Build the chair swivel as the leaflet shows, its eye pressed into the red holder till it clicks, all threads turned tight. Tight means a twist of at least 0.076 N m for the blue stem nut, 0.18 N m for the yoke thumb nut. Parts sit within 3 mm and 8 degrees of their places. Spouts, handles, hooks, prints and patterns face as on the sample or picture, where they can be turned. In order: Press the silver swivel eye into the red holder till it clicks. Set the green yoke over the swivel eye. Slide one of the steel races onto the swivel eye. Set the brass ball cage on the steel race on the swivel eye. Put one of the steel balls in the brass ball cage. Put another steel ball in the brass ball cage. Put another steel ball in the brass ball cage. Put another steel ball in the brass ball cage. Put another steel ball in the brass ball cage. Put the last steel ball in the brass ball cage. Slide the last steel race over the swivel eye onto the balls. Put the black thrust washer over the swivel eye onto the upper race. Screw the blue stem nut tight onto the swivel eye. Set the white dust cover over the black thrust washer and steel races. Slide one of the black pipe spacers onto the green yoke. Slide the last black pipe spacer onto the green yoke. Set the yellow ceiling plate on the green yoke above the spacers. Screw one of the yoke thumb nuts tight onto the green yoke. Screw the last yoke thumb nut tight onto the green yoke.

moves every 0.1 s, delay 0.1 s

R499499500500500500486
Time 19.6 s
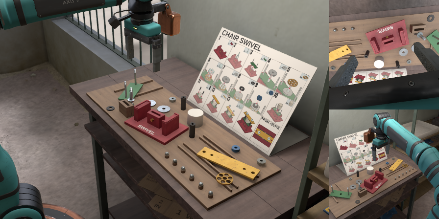C531 R487624519500600500433500574110

R496503507500501500500
R492509518500502501467
R487520532499503501500
R484532543499505502475
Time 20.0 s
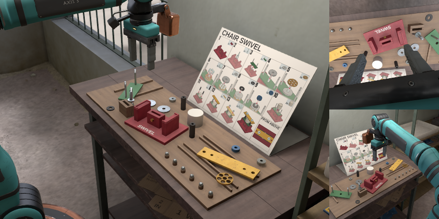C531 R485627524499600499434500575073

R481542551498505502500
R479548554498506503479
R479549553499506502500
R480548549499506502493
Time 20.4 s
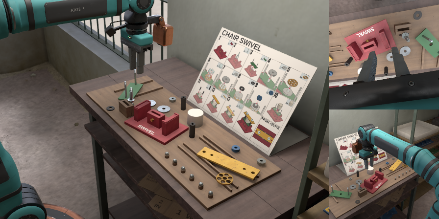C531 R478643543496600496440501580030

R483542539500504502500
R488534528500503502500
R493522516
R496511507
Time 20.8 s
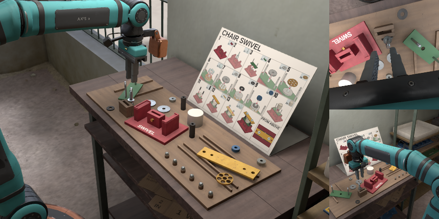C531 R474656554494600495443500582023

hold
hold
hold
hold
hold
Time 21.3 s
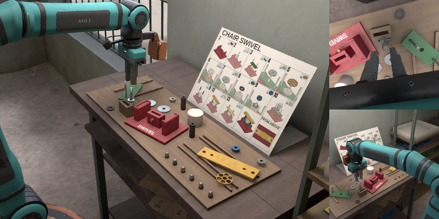C531 R474657555494600496443500582023

hold
R499498499
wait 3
R500509500
R500520500500500499497
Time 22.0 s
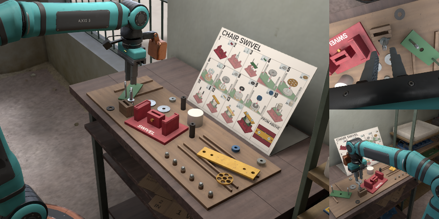C531 R473657555494600496443500582023

R500531499
R498536498
R497534498500500500500
R497529498
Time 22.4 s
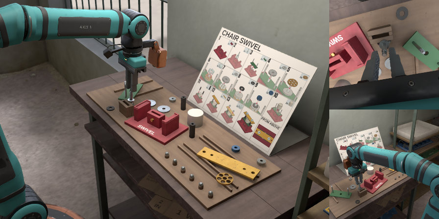C531 R474667555494600496443500582020

R498517499
R499507499
hold
R499499499500500500480
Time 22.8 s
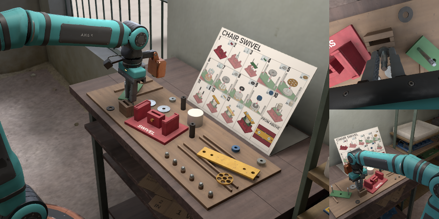C531 R473675554494600496443500582020

hold
hold
hold
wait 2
R500487500
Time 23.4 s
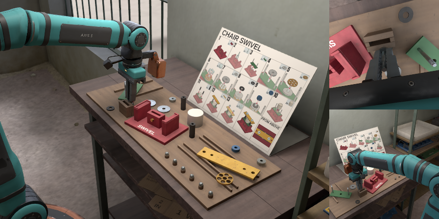C531 R473675554494600496443500582010

R501473501
R502456501
R505447499
R515452486501497499500
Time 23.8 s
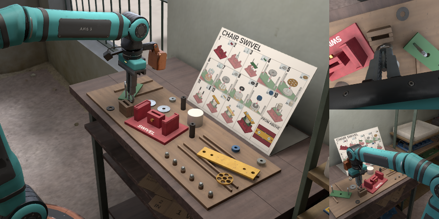C531 R474665555494600496443500582010

R527466471502495498500
R536484457502492497500
R540497450502491497500
R538506451502491497500
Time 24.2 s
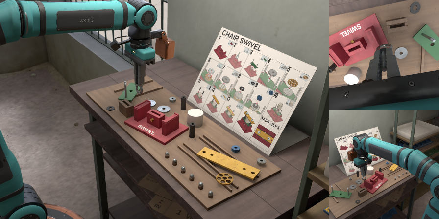C531 R483654544496600498438499578010

R534512457502492497500
R525516468501494497500
R516517479
R507512490
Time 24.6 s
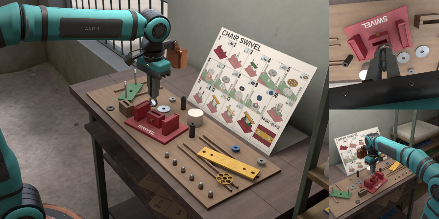C531 R494658530499600500431499573010

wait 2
R499499499
hold
R499499500500499500500
R499501501500498500500
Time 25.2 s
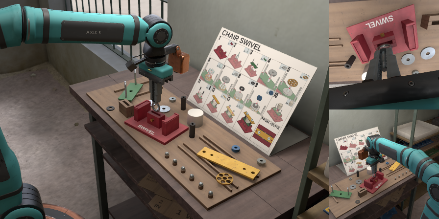C531 R496661529500600500431500572010

R499504501500497500500
R500512500500497500500
R500520500
R500524500
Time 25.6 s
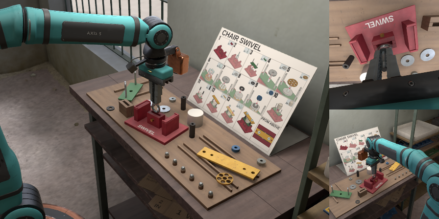C531 R496663529500600500428500570010

R499523500
R499517500
R499512499
R499509499
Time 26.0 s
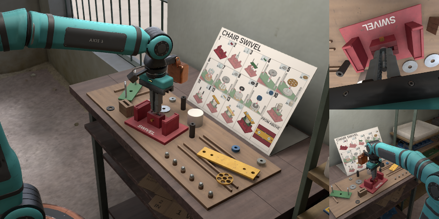C531 R496671529500600500428500570010

R499508499
hold
hold
R499504499
R499500499
R499498499
R499497499
R499496499
hold
hold
R499498499
hold
hold
hold
R499499500
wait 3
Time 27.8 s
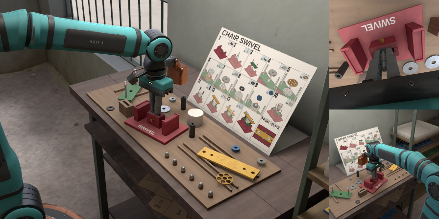C531 R496672529500600500428500570010

R499499499500500500515
hold
hold
hold
R499495500
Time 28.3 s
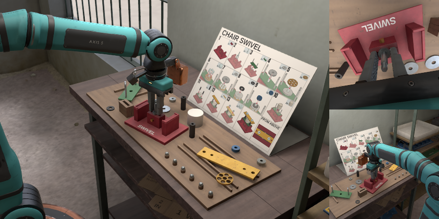C531 R496672529500600500428500570025

R499482500
R499465500
R499448501
R496441508500498499509
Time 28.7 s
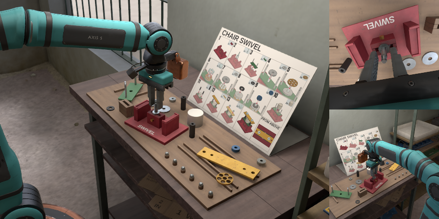C531 R496664529500600500428500570025

R486453527500493500500
R476473547500488500516
R470496562500484500500
R468511566500483500509
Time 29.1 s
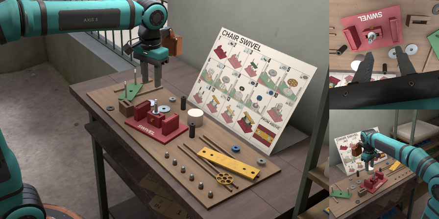C531 R489650543501600499420501560043

R468520567501483500500
R468525566501483501507
R468529565501484501500
R469534562500484501506
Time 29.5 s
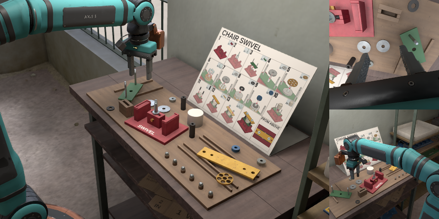C531 R479658566500600499410501543059

R472537556501486500500
R477539547501488500500
R484536531501492500500
R490530518501495501500
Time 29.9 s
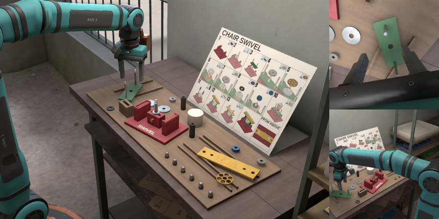C531 R472669583501600499404501530065

R495518507
R498508502
hold
hold
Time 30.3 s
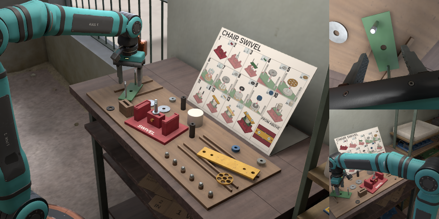C531 R470676586500600500404500527065

hold
R500509499
R501517500500500500497
R501522500
R501519500
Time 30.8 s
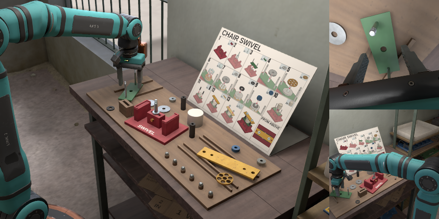C531 R470679586500600500404500527063

R500512499
hold
hold
R500499499500500499460
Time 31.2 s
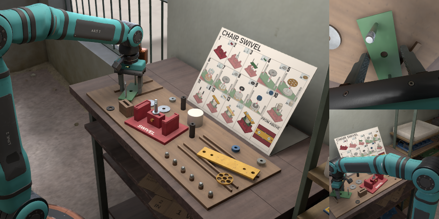C531 R470684586500600500404500527062

R500499499500500500460
R499499499500500500460
R499499499500500500490
R499499499500500500490
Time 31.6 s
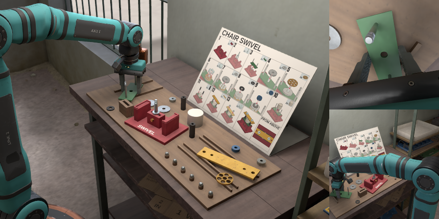C531 R470684586500600500404500527054

R499499499500500500490
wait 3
R500499500
hold
hold
R502487493500497500500
R506476486500492500500
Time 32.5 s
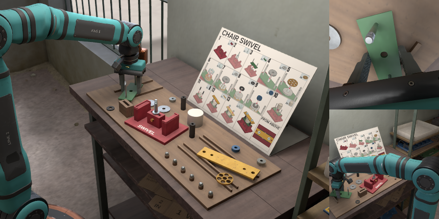C531 R470684586500600500404500527054

R512464471500484500500
R518459458500477500500
R523459448500472500500
R526461443500469499500
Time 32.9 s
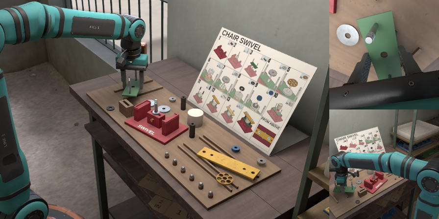C531 R474675578500600500401500510054

R528464440499467499500
R528465438499466499500
R529468437499465500500
R528471437499465500500
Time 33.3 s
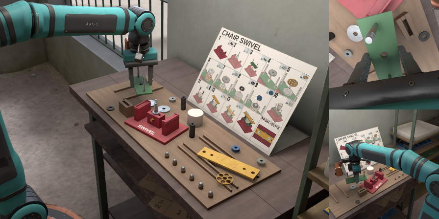C531 R483662557500600501404500471054

R528480439499466499500
R525489444499469499500
R518502458499477499500
R511512474499486500500
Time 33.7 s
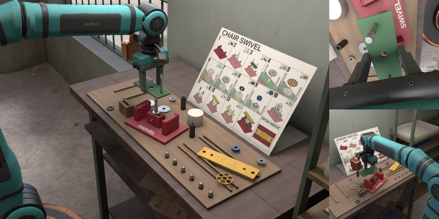C531 R493654536500600501425501434054

R505512488
hold
hold
R499498499
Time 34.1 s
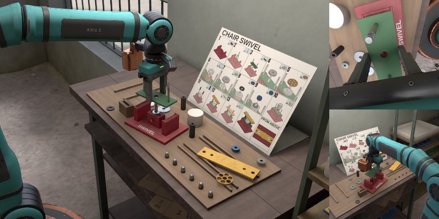C531 R496658529500600500433500426054

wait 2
R499500500
R499503500500499500500
R499511500
R499519500
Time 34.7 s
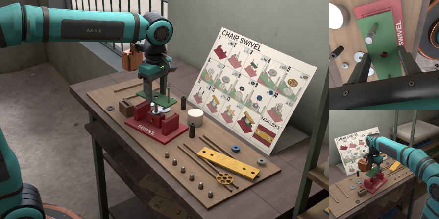C531 R496659529500600500433500426054

R499524500
R499524500
R499519499
R499514499
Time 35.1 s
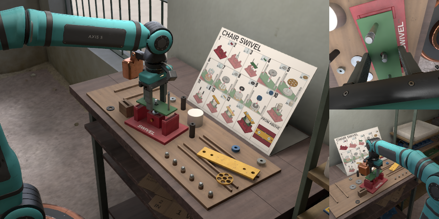C531 R496667529500600500434500425054

hold
R499502500
hold
R499501500
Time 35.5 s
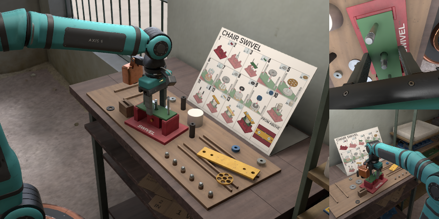C531 R496670529501600499434500425054

hold
hold
R499501499502500501500
R498501499503500502500
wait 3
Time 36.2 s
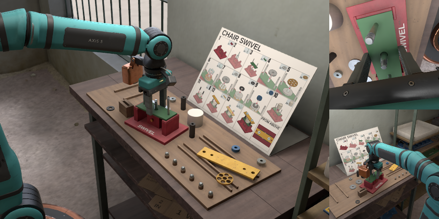C531 R496670529500600500434500425054

hold
R499501500
hold
hold
R499499500
R499496500
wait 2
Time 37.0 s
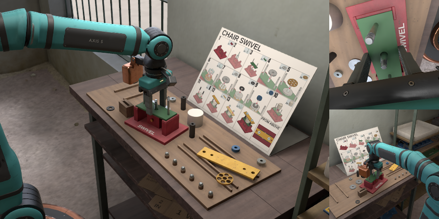C531 R496670529500600501434500425054

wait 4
R499497500
hold
hold
hold
R499499500
R499501500
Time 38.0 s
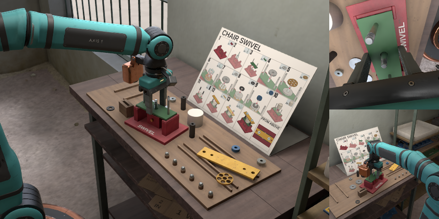C531 R496670529499600502434501425054

R499502500
R499502499
R499501499
hold
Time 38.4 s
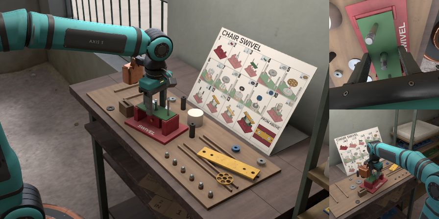C531 R496671529499600501434501425054

hold
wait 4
R499499500500500500510
R499499500500500500509
hold
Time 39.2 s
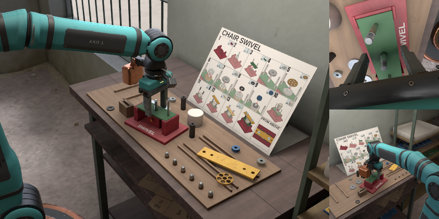C531 R496671529499600501434500425064

hold
R499498499
R499488499
R499475500500501500500
R500457503500503500500
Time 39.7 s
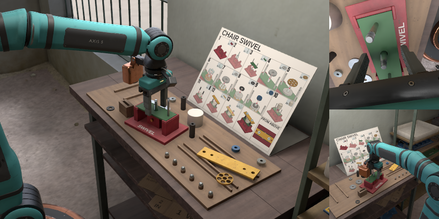C531 R496669529499600501434500425063

R501445507500507500500
R503446517500516500500
R506458528500527500497
R508485539499536500500
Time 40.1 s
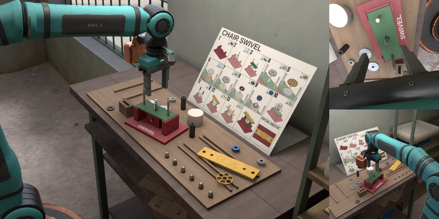C531 R496652533499600501425500434063

R509512544499540500500
R508536545500541500500
R507549542500539500500
R506555534501532500500
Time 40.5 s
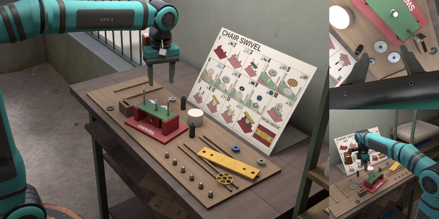C531 R500656548500600500403500477060

R504557526500523500500
R502549515501514499500
R500538508
R499522502501503499500
